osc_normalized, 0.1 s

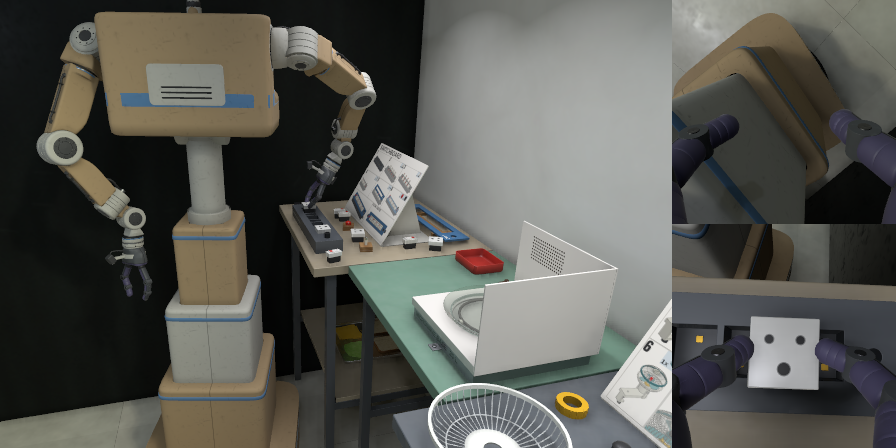R 327 -287 934, -14 51 -85, 97 26 0, 37, tips 0 -27 145, 0 27 146. L -55 224 757, -18 -2 -98, 53 84 -11, 58, tips 0 38 146, 0 -37 147. Base. Camera -1364 -357 1454, 94 -2 -34, -1 -100 1

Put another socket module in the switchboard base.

[0.000, 0.000, -0.021, 0.000, 0.000, 0.000, 0.65, 0.000, 0.000, 0.000, 0.000, 0.000, 0.000, 0.000, 0.000, 0.000, 0.000, 0.000, 0.000, 0.07, 0.000, 0.000, 0.000, 0.000, 0.000, 0.000, 0.000, 0.000, 0.000]
